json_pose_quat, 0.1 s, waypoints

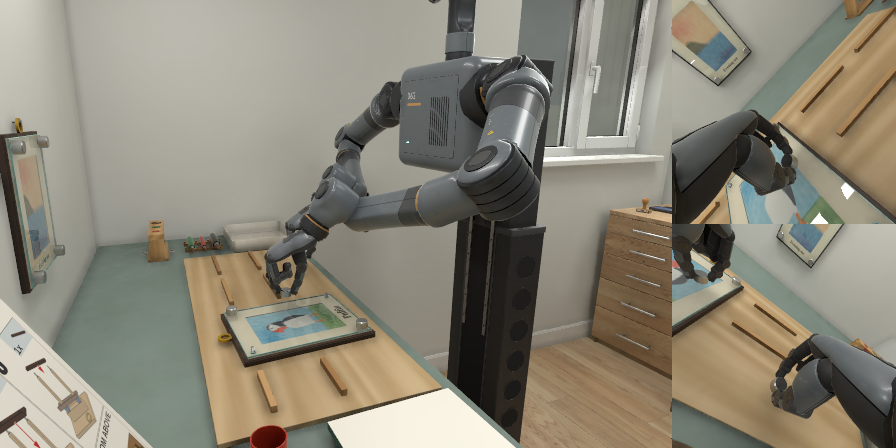R 376 -189 71, 0 1 -100, 100 -9 0, 7, tips 16 30 123, 25 63 125, 6 45 64, -13 42 57. L 488 31 71, 0 1 -100, -96 27 0, 8, tips 16 -29 123, 25 -62 125, 6 -45 64, -13 -42 57. Base. Camera 735 886 425, -38 -89 -23, -92 39 0
{"right": {"position": [0.376, -0.189, 0.071], "rotation": [0.003, -0.739, -0.674, -0.002], "gripper": 0.007, "thumb": [0.016, 0.030, 0.123], "index": [0.025, 0.063, 0.125], "middle": [0.006, 0.045, 0.064], "ring": [-0.013, 0.042, 0.057]}, "left": {"position": [0.488, 0.031, 0.071], "rotation": [0.003, -0.605, 0.796, 0.004], "gripper": 0.008, "thumb": [0.016, -0.029, 0.123], "index": [0.025, -0.062, 0.125], "middle": [0.006, -0.045, 0.064], "ring": [-0.013, -0.042, 0.057]}, "base": [0.000, 0.000, 0.000]}

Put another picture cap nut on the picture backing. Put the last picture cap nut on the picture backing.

{"right": {"position": [0.380, -0.106, 0.071], "rotation": [0.005, -0.689, -0.725, -0.004], "gripper": 0.000, "thumb": [0.019, 0.042, 0.120], "index": [0.024, 0.052, 0.122], "ring": [-0.013, 0.041, 0.057]}, "left": {"position": [0.535, 0.094, 0.071], "rotation": [0.001, -0.688, 0.726, 0.004], "gripper": 0.000, "thumb": [0.018, -0.041, 0.120], "index": [0.024, -0.052, 0.121], "middle": [0.006, -0.045, 0.063], "ring": [-0.013, -0.042, 0.058]}}
